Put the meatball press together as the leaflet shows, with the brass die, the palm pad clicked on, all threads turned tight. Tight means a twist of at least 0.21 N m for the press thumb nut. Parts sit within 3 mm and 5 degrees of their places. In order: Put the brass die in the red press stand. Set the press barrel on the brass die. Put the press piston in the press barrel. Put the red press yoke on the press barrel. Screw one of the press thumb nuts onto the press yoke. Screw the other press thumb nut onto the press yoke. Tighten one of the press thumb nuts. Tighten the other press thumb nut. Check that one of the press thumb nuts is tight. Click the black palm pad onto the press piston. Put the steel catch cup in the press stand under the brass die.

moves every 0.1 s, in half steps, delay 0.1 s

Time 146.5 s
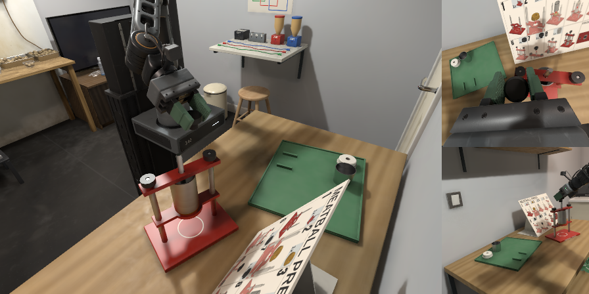C535 R486563371561557446434500425041e446507477

hold
hold
R495500481
R489500460
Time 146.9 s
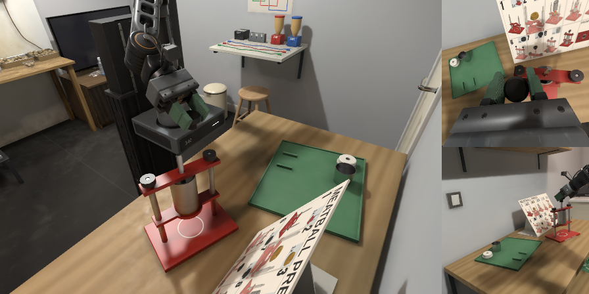C535 R485563370561557445433500425041e446507478

R484500439
R482500429500500498500
R482500431
R484502441500500500500
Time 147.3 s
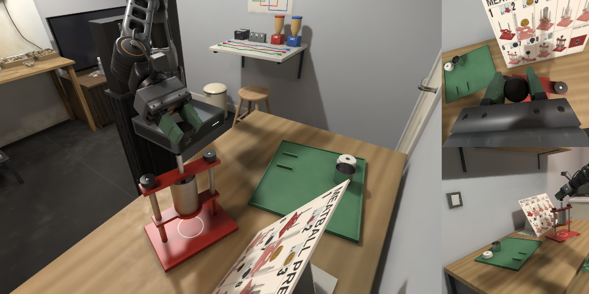C535 R482563356562557446434501425041e446510466

R490510468500500500500
R497520492
R500520500
R500516500
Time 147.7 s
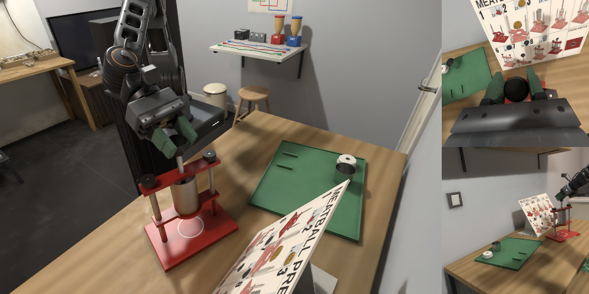C535 R481566350562557446434501425041e446513458

R500516500
R500514502
hold
R500502500
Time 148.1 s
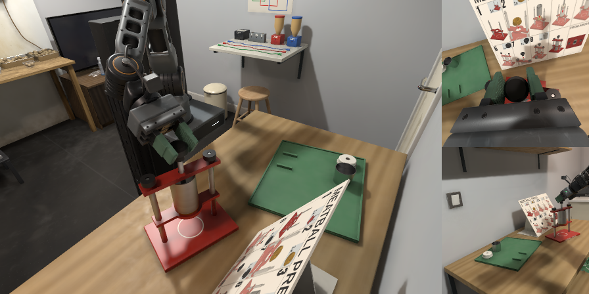C535 R480569350562557446434501425041e446513457

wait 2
R500502500
R500504500
R500508500
R500510500
